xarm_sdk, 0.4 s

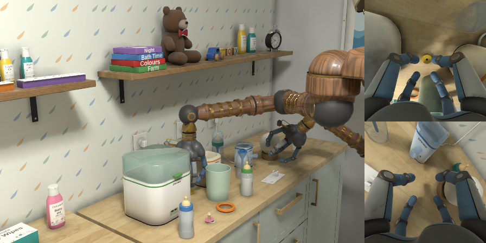R 626 -172 929, 62 25 -74, 28 -96 -9, 78, tips 0 -49 179, 49 0 179, 0 49 179, -49 0 179. L 644 359 913, 0 0 -100, 93 -37 0, 50, tips 0 35 179, 35 0 179, 0 -35 179, -35 0 179. Base. Camera -605 1354 1561, 77 -59 -24, -61 -79 -2
right.set_servo_cartesian([625.7, -172.3, 928.6, -172.8, -41.5, 11.3])
right.set_gripper_position(339)
right.move_thumb(0.0, -48.9, 178.8)
right.move_index(49.3, -0.2, 179.2)
right.move_middle(-0.2, 48.5, 179.1)
right.move_ring(-48.7, -0.2, 178.7)
left.set_servo_cartesian([644.0, 359.5, 913.4, -179.9, -0.2, 68.0])
left.set_gripper_position(216)
left.move_thumb(0.0, 34.8, 178.6)
left.move_index(34.6, 0.0, 178.8)
left.move_middle(0.0, -34.6, 178.9)
left.move_ring(-34.5, 0.0, 178.8)
base.move(0.0, 0.0, 0.0)

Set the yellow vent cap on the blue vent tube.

right.set_servo_cartesian([625.9, -172.3, 928.8, -172.8, -41.6, 11.3])
right.set_gripper_position(340)
right.move_thumb(0.0, -49.0, 178.8)
right.move_index(49.2, -0.2, 179.3)
right.move_middle(-0.2, 48.4, 178.8)
right.move_ring(-48.4, 0.4, 179.0)
left.set_servo_cartesian([643.7, 359.2, 910.2, -179.8, -0.2, 68.4])
left.set_gripper_position(217)
left.move_thumb(0.0, 34.9, 178.6)
left.move_index(35.1, 0.0, 178.8)
left.move_middle(0.0, -35.1, 178.8)
left.move_ring(-35.1, 0.0, 178.8)
base.move(0.2, 0.0, 0.0)
